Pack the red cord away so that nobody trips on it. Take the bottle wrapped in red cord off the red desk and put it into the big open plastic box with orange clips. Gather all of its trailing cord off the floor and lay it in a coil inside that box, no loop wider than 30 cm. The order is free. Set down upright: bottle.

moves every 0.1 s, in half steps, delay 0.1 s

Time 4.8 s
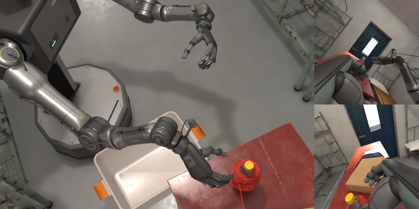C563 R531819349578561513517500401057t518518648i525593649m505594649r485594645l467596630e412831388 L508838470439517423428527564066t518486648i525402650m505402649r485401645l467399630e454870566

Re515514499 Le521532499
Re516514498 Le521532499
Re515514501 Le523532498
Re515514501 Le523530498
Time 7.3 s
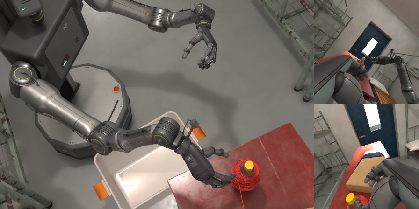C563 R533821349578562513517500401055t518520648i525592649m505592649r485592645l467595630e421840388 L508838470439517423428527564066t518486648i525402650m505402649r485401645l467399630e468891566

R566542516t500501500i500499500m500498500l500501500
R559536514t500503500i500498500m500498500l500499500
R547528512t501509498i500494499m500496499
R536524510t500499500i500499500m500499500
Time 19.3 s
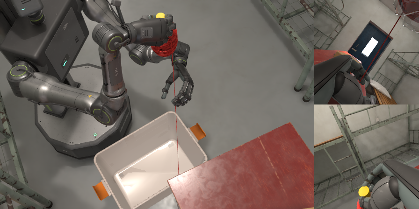C563 R481762462514562577598500482023t518536648i524578649m504575649r485568644l467574630e429809405 L483848431444517419424530558039t518473648i525416650m505416649r485415645l467413630e444905529

R431540526 L561498447483488489500t500492500i500509500m500508500r500508500l500508500
R418560527 L575488433479484484500t500490500m500510500r500510500
R415586519 L580466427478480481500t500496500i500506500m500505500r500505500l500506500
R424606509 L576444431477478479500t500497500m500504500r500504500l500505500
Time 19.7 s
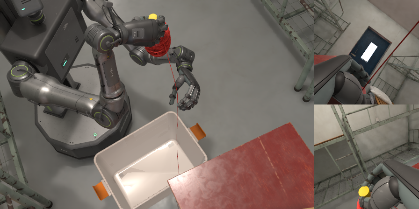C563 R472767466515561577598499481023t518536648i524577649m504575649r485568644l467574630e429815403 L492848424449513415424539552022t518465648i525425650m505425649r485424645l467421630e446902526

R441622497499500503500t502529490i500481494r500501500 L565420439481478479500t500501500m500501500r500503500l500504500
R458632486499500503500 L552402451486478480500t500495499i500504499m500503499r500506500l500506500
R478636474499502503500 L538388464490480480500t500499500i500500499m500501500r500501500l501500500
R490636467498502501500r500499500 L524380474492482479500i500501500l501499500
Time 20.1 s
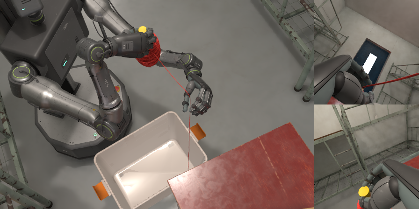C563 R462786466516561577598499480023t518536648i525577649m504575649r485569644l467574630e427832398 L504837413459509409425553539016t518462648i525429649m505428649r485429645l467427630e452890520

R501636463498504501500 L515376484495484481500t500496499i500503500m500501500r500502500l500502500
R507634461498504501500 L507376489497486482500t501490497i500507498m500503498r500506500l500506500
R511632460498506501500 L502378495499486481500t500499501i500498500m500499500r500498500l500498500
R512632459498506501500 L499384498499484481500m500499501
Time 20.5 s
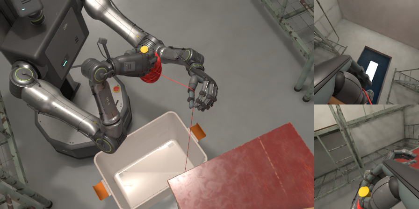C563 R462809460517562577598500478023t517535648i525577649m504575649r485569644l467574630e421855393 L508818408469510406428562531007t518457646i525434648m505430648r485432645l467430630e457878516

R509634460498508501500t503530489r500501500 L498390501499484481500m500498501
R507634461498510501500 L499398503499482479500t500502500
R502636465499512503500 L499406503499480479500
R498636467498514501500r500498499 L501416502498478477500
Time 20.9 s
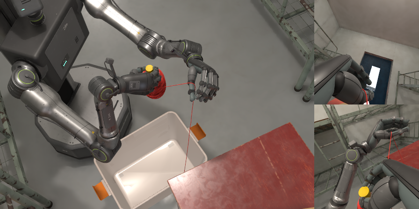C563 R464832453521562575597500474023t517535648i525577649m504575649r485569644l467574630e411877392 L509800407478513403433570525013t518460648i525429649m505429649r485428645l467425630e461868513

R493636471500516500500 L502426499497476475500
R489636472500516500500 L504434499498474473500
R486636473500516500500 L505442496500472470500t500499500
R484638474498518501500 L505446496499470468500
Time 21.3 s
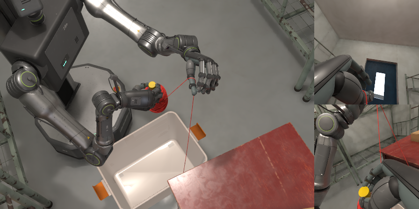C563 R464855447527563573594500466023t517535648i525577649m504575649r485568643l467574630e397900396 L510788407493514401440579516014t518461648i525429649m505428649r485428645l467425630e462861511

R485638476498518501500 L508450493501468468500
R486638475499518503500 L510448492501468470500
R492636473499516503500 L511444489503470469500t500499500
R496636472500516500500t505530489 L510440486506470470500
